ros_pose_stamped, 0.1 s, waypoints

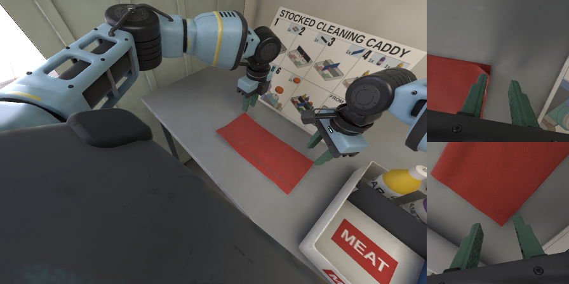R 545 -12 888, 0 3 -100, 70 71 2, 43. L 614 246 864, -1 1 -100, 99 -16 -1, 30. Base. Head 40 54. Camera 177 47 1281, 44 38 -81, 65 -76 0
right_pose: {position: {x: 0.5452, y: -0.0123, z: 0.8877}, orientation: {x: -0.379, y: -0.925, z: -0.013, w: 0.005}}
right_gripper: {position: 0.0427}
left_pose: {position: {x: 0.6144, y: 0.2460, z: 0.8640}, orientation: {x: -0.763, y: -0.646, z: 0.000, w: 0.006}}
left_gripper: {position: 0.0305}
base: {forward: 0.0000, left: 0.0000, turn_left: 0.000}
head: {pan: 0.701, tilt: 0.950}

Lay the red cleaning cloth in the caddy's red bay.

right_pose: {position: {x: 0.5346, y: -0.0122, z: 0.8867}, orientation: {x: -0.309, y: -0.951, z: -0.017, w: 0.004}}
right_gripper: {position: 0.0467}
left_pose: {position: {x: 0.6149, y: 0.2456, z: 0.8636}, orientation: {x: -0.762, y: -0.647, z: -0.003, w: 0.002}}
base: {forward: 0.0001, left: 0.0000, turn_left: 0.000}
